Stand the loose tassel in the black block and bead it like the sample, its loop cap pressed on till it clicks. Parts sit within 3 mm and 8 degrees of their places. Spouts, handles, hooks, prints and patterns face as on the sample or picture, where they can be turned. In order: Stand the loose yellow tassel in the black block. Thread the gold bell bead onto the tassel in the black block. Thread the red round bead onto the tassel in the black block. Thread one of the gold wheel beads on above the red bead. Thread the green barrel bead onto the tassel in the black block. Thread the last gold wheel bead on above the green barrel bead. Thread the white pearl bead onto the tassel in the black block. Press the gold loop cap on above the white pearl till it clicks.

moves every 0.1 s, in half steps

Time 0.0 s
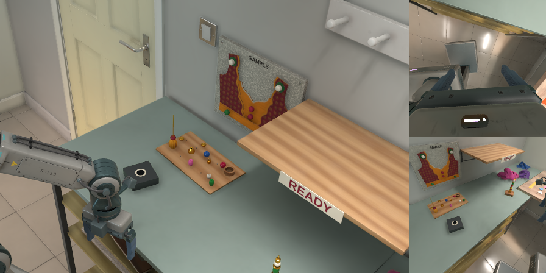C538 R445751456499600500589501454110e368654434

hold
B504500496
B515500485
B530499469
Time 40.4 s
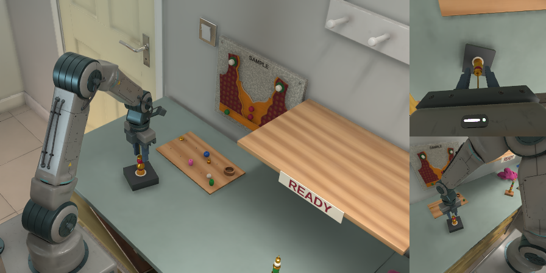C538 R451781577500600500568500427033e423664516

R548492531
R570498526500496500496
R591510505
R606522482500496500500
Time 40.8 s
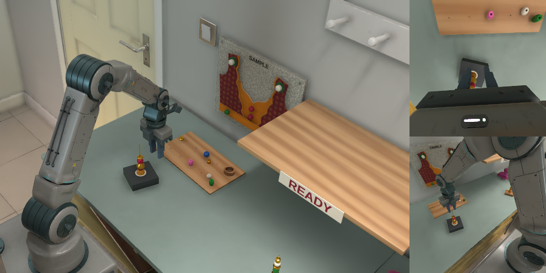C538 R466782581500600500570500429029e429668521

R610526471500496500500
R609528470500496500500
R606528469499496498500
R608528468499496498500
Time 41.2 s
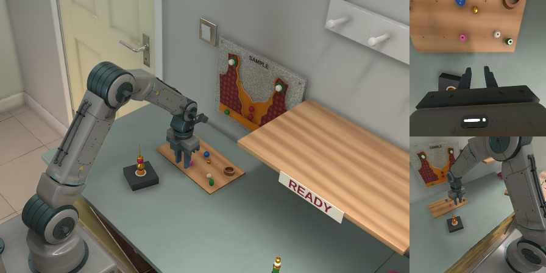C538 R488788575500600500572500431029e441674522

R608526468500496500500
R600528472500496500500
R585532478502496499500
R561532487
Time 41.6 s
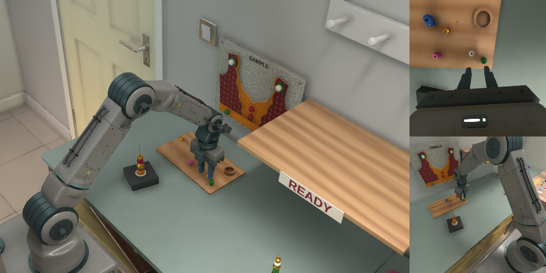C538 R507794570499600500574501433029e454681522

R539526494
R519516498499498498500
R507506499
hold
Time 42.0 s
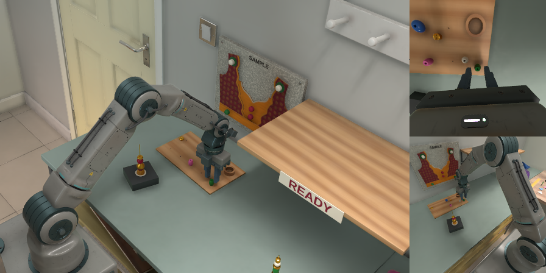C538 R511797570500600500575500434029e458685523

hold
hold
R500506500
R500512500
R500522500
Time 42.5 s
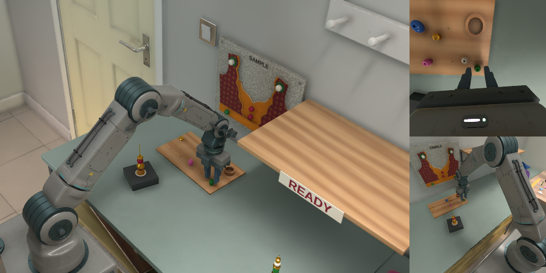C538 R511798570500600500575500434029e458686523

R500526500
R500524500
R500516500
hold
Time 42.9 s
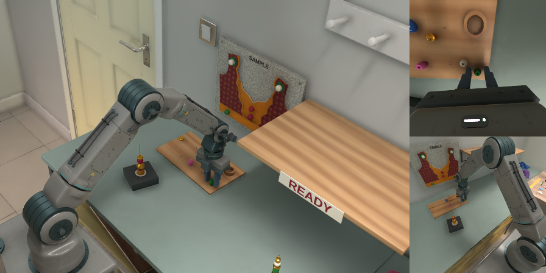C538 R511802570500600500575500434029e459688525

hold
R500500500
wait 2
R500500500500500500471
hold
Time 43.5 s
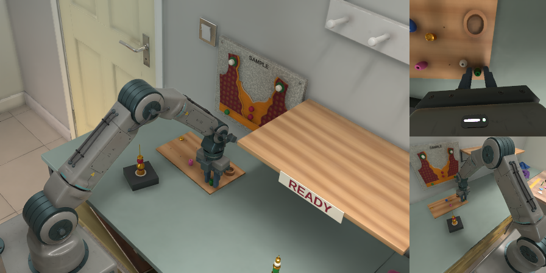C538 R511803570500600500575500434017e459688525

hold
hold
R500494500
R500484500
R497464500
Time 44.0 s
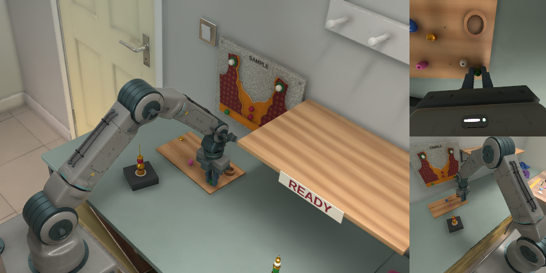C538 R511801570500600500575500434016e459687524

R493442501500502500500
R474428503500504500500
R447424507
R420428512500504500500
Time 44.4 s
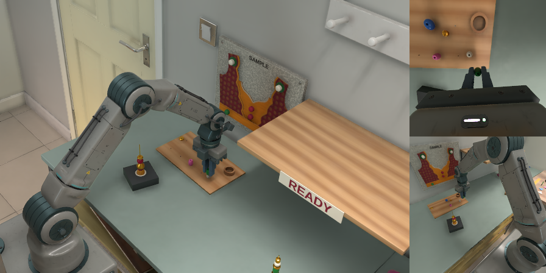C538 R506789570500600500574500432016e452679521

R406432513
R400436513501504502500
R400438513500504503500
R400438513500504503500
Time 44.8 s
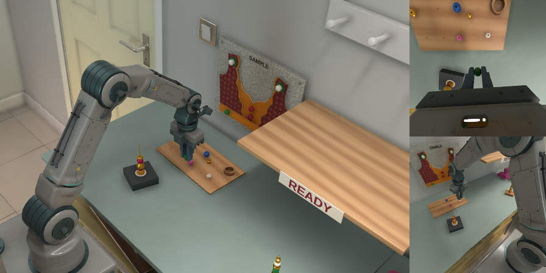C538 R486775573500600500572500430016e437669516

R402438514498504501500
R402444514500504500500
R403454513500504500500
R408472512
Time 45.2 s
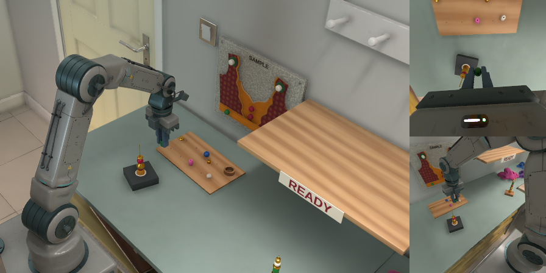C538 R466764575500600500570500428016e425662510

R416490510
R433504510501502502500
R455506508
R474506503
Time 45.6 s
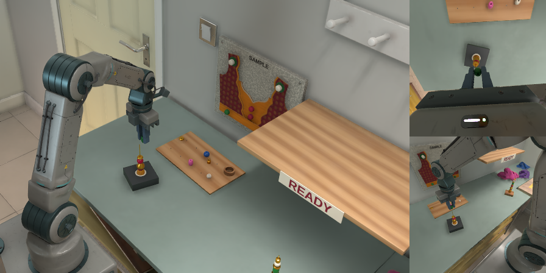C538 R452763577500600500569500427016e419660508

hold
hold
hold
R500500500
R496504498
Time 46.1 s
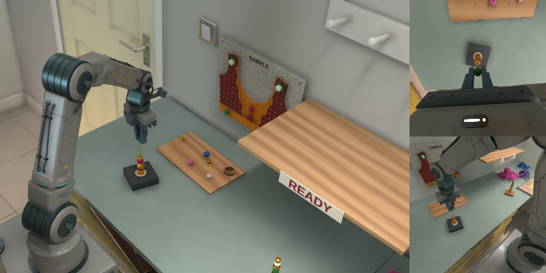C538 R451763577500600501569501427016e419660507

R493506495
R493506495
R495504497
R496508498
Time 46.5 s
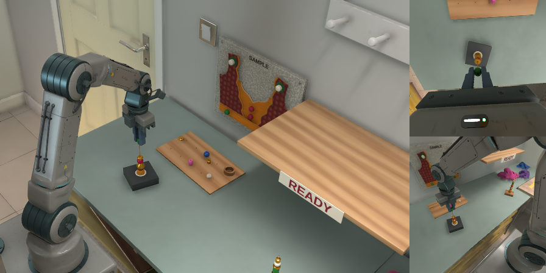C538 R450765576500600501569501427016e419660507

R499510498
R500512500
R500510500
R500506500
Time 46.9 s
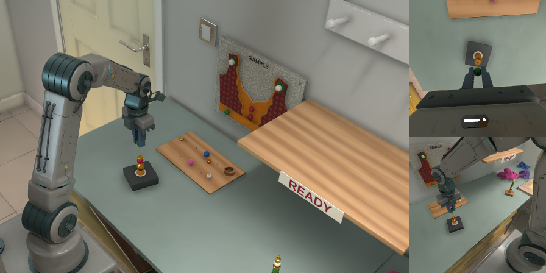C538 R449767576500600501569501427016e419660508

hold
hold
R500506500
R500516500
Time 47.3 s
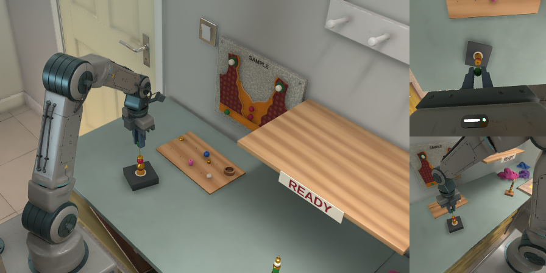C538 R449768576500600501569501427016e419660508

R500532500
R500542500
R500542500
R500536500
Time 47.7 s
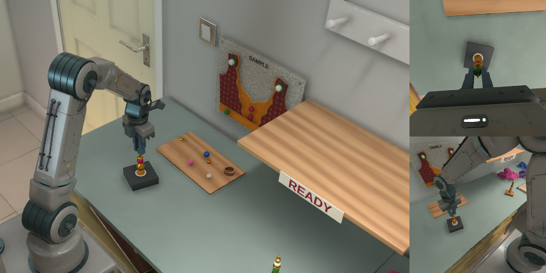C538 R449776576500600500569500427016e421662512

R500526500
R502516499
hold
R500502500
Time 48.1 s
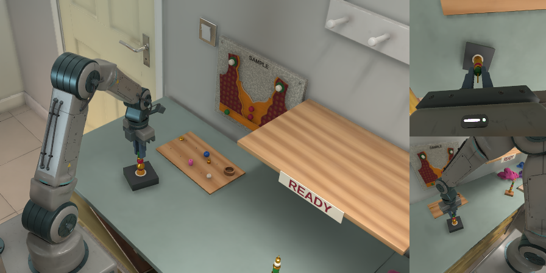C538 R450778576500600501569501427016e422663514

hold
hold
hold
R502500499500500500516
hold
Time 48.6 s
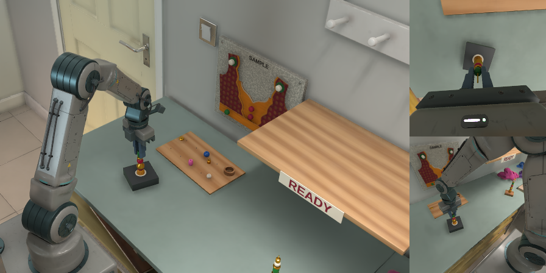C538 R449778576500600500569500427018e422663514

hold
R500500500
R504500505500502500500
R512498511
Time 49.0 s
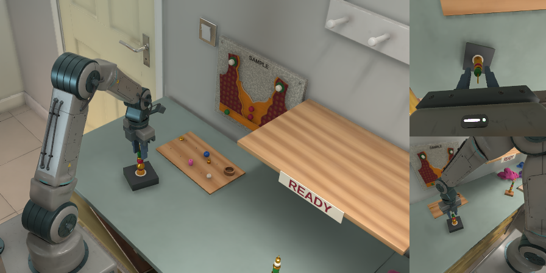C538 R450779576500600500568500427032e422663514

R526494523500506500500
R542490540500510500500
R553498560500512500500
R556516580500514500500
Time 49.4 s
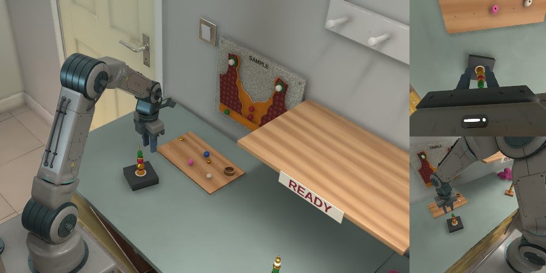C538 R458778586500600500563500423032e426666520

R555530592500516500500
R553534596500518500500
R553534596500518500500
R553534596502516499500
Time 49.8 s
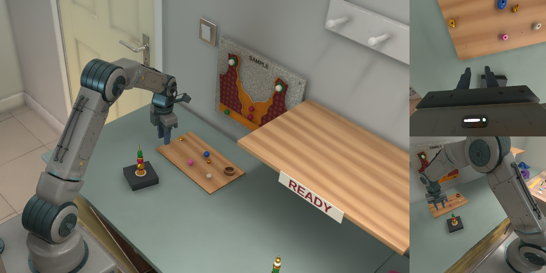C538 R469785605499600499553500415032e434679535

R552536597502516499500
R552536597502516499500
R548536589502516499500
R544538575502514499500
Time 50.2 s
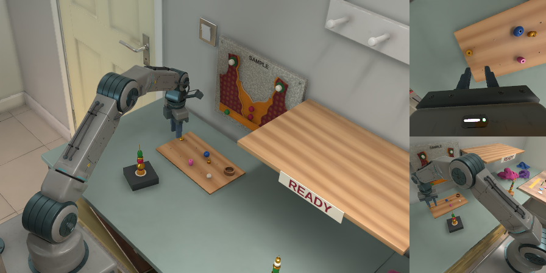C538 R479792624500600499544500410032e440698550

R532534553502512499500
R522526534
R511514520502504499500
hold
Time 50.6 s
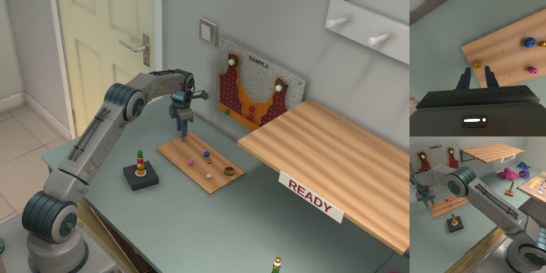C538 R483797631500600500539500408032e443711556

R501502502
hold
hold
R500506500
R500514500
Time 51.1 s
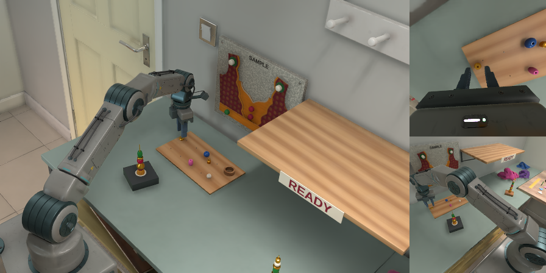C538 R483797631500600500539500408032e443711556

R499524498
R499528498
R500526500
R500520500
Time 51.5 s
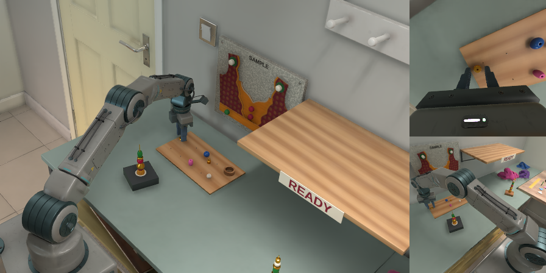C538 R483802630500600500539500408032e444713557

hold
hold
R500500500
hold
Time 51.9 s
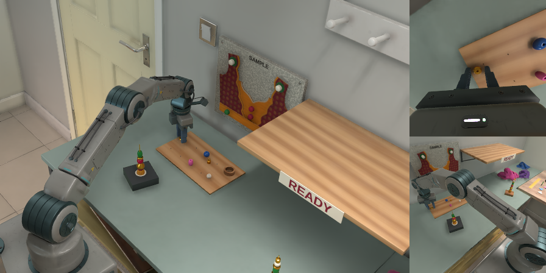C538 R483804630500600500539500408032e444714557

hold
R500498500500500500468
hold
R500500500
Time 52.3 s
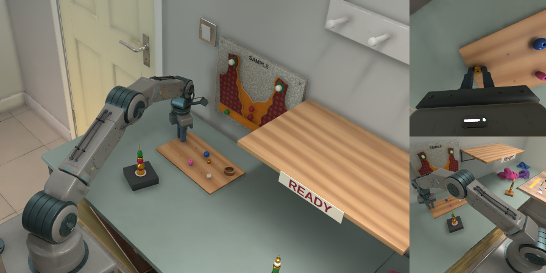C538 R483804630500600500539500408020e444714557

hold
R500494500
R500484500
R498462497500498500500
R495442491500494500500
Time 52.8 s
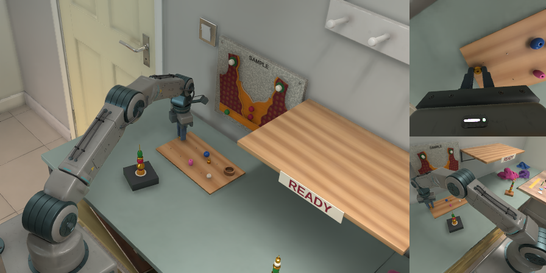C538 R482801630500600500540500408020e443712557

R486426476500490500500
R471424451498486501500
R458426431498486501500
R450432417498486501500
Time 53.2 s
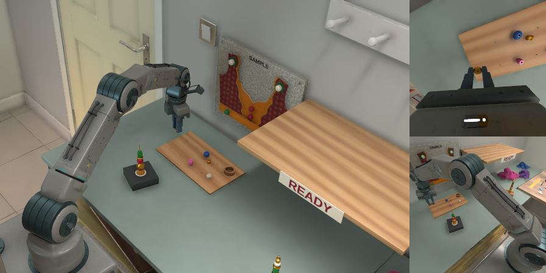C538 R477786622500600500547500412020e440696548

R449436413500486500500
R447438411500484500500
R447438411498484501500
R447438411498484501500
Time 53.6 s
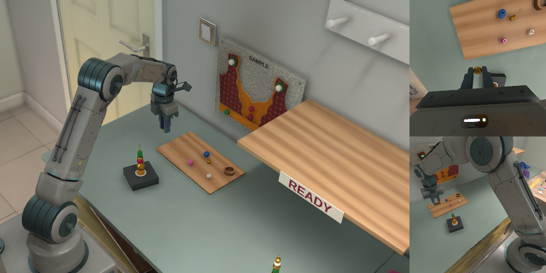C538 R467773604500600501557500418020e432676532

R449444413498486501500
R447454414498486501500
R449470420498486501500
R456488428498488501500
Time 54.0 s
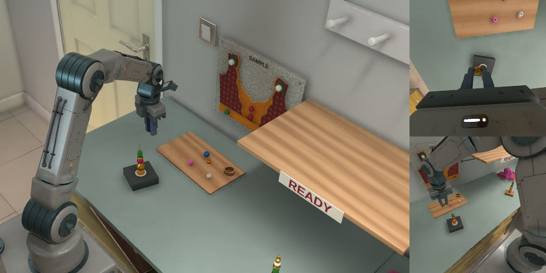C538 R457764587500600501565500424020e423664516

R467502442498490501500
R476508460
R487506477500496500500
hold
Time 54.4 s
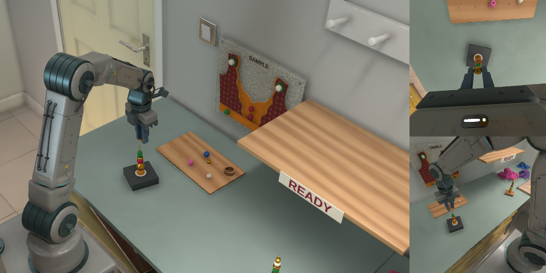C538 R452764578500600500568500427020e419660509

R499500498
hold
hold
hold
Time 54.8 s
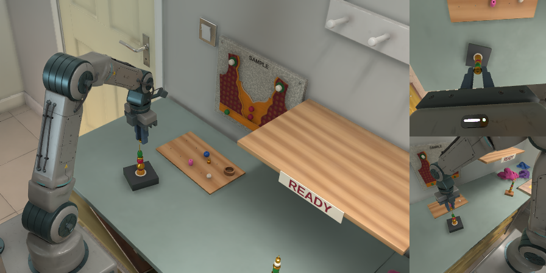C538 R451764578500600500569500427020e419660509

R499502498
R496504495
R493504495
R492502493
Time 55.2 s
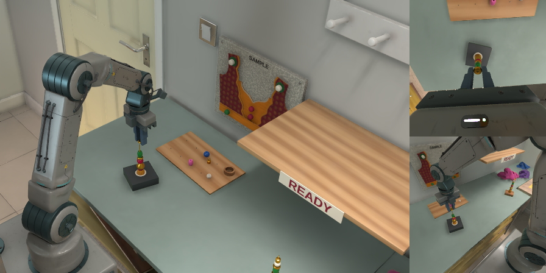C538 R451765577500600500569500427020e419660508

R493502495
R493504495
R496506498
R499510498
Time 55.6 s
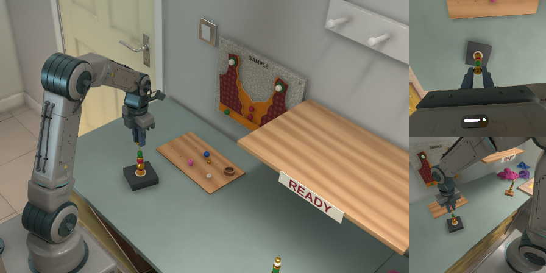C538 R449766576500600500569500427020e418660508

R500512500
R500512500
hold
hold
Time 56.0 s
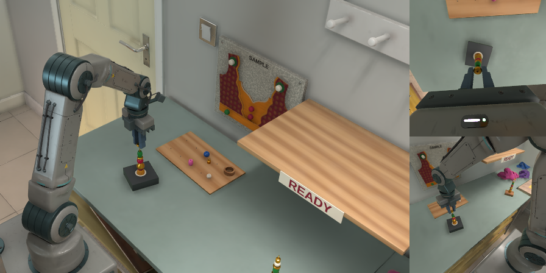C538 R449768576500600500569500427020e419660509

hold
R500508500
R500514500
R500522500
R500524500
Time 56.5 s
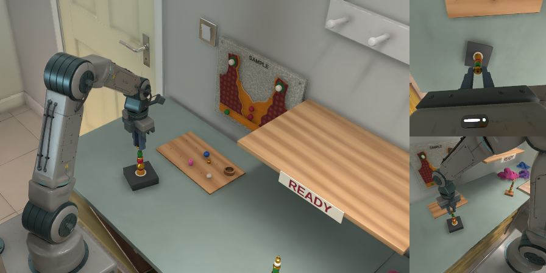C538 R449770576500600500569500427020e420661510

R500522500
R500516500
hold
hold
